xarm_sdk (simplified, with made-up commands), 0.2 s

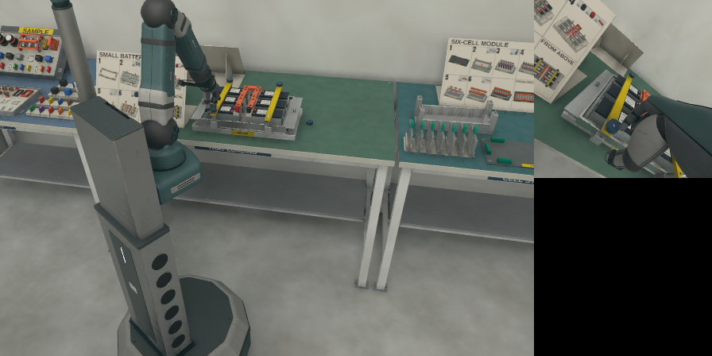R 438 225 997, -3 2 -100, 90 44 -2, 24, tips 15 20 124, 16 74 125, 7 43 74. Base. Camera -553 -1097 1947, 54 56 -63, 71 -71 -1
arm.set_servo_cartesian([438.2, 224.7, 997.0, -178.7, -1.8, 115.9])
arm.set_gripper_position(210)
arm.move_thumb(15.3, 19.8, 124.2)
arm.move_index(15.8, 73.5, 125.0)
arm.move_middle(6.6, 43.4, 74.1)
base.move(0.0, 0.0, 0.0)

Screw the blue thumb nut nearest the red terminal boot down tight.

arm.set_servo_cartesian([445.2, 233.3, 998.2, -180.1, 4.5, 125.9])
arm.move_thumb(15.8, 19.1, 124.9)
arm.move_index(15.8, 73.9, 124.9)
arm.move_middle(6.6, 43.5, 74.2)
base.move(-0.1, 0.0, 0.0)
